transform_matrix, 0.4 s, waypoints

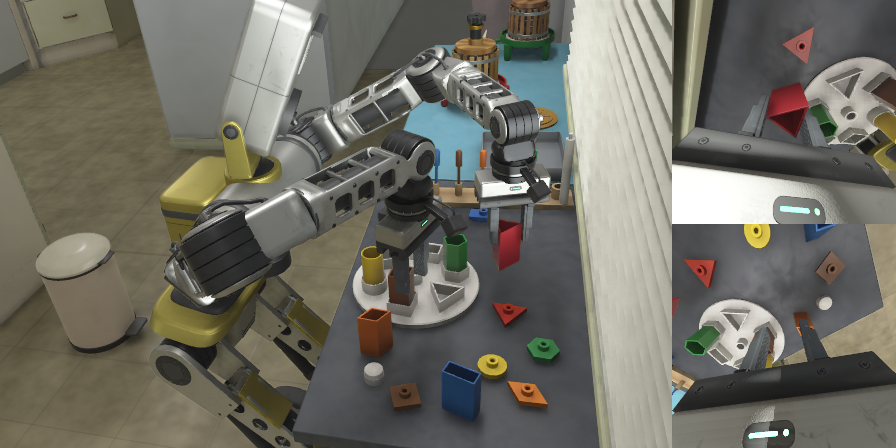R 367 -133 151, 0 0 -100, -27 -96 0, 42. L 488 49 123, 1 0 -100, -93 -37 -1, 41. Base. Camera 586 -871 765, -34 76 -55, 93 35 -10
right matrix: 0.963 -0.269 -0.002 0.367 -0.269 -0.963 -0.001 -0.133 -0.001 0.002 -1.000 0.151; gripper: 0.042
left matrix: 0.370 -0.929 0.009 0.488 -0.929 -0.370 0.001 0.049 0.003 -0.008 -1.000 0.123; gripper: 0.041
base: 0.000 0.000 0.000

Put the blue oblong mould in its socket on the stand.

right matrix: 0.967 -0.253 -0.004 0.432 -0.253 -0.967 -0.005 -0.203 -0.002 0.006 -1.000 0.132
left matrix: 0.423 -0.906 0.007 0.432 -0.906 -0.424 -0.004 0.000 0.006 -0.005 -1.000 0.121; gripper: 0.036
